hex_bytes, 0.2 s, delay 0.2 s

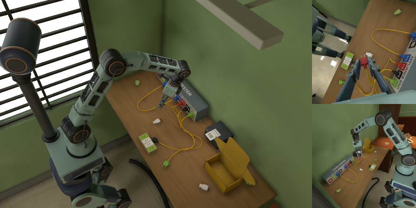R 47 1164 989, -32 94 5, 33 6 94, 26. Base. Camera 1378, 1 76 64, 100 -1 0

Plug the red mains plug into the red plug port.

98D9188845F4823AE8FFF800800800
